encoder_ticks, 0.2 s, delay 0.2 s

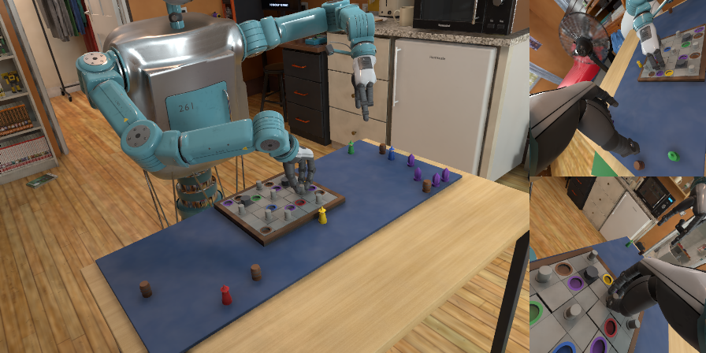R joints 77 5 -63 63 88 -75 -56, 531 63 824, -1 4 -100, -24 97 4, 7, tips 15 34 124, 24 55 125, 6 57 125. L joints 126 77 -110 115 94 -53 3, 504 310 946, 0 0 -100, -82 57 0, 55, tips 16 1 124, 16 -94 127, 6 -44 74. Torso joints 213. Base. Camera 1234 -482 1341, -74 47 -48, 58 81 -11
2922,2101,1329,2769,3046,1194,1414,7,15,34,124,24,55,125,6,57,125,3479,2920,791,3354,3119,1444,2083,55,16,1,124,16,-94,127,6,-44,74,213,0,0,2048

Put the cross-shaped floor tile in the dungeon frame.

2924,2101,1330,2770,3047,1193,1415,15,15,30,124,24,61,125,6,63,125,3446,2894,776,3311,3018,1475,2228,28,15,-19,124,15,-78,126,6,-44,74,212,0,0,2048
